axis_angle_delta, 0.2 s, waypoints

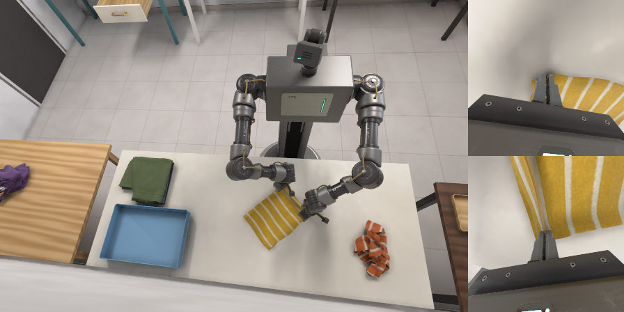R 381 -72 834, -1 0 -100, 66 -75 0, 2. L 529 59 835, 0 0 -100, 67 -75 0, 4. Base. Camera 859 -123 2270, -41 -16 -90, -11 99 -12

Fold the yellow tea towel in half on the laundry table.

right position: 0.2 -0.1 0.8; rotation: -0.42 0.74 -0.53 0.1; gripper: 0.0
left position: 0.3 -0.2 0.8; gripper: 0.7
base: 0.0 0.0 0.0
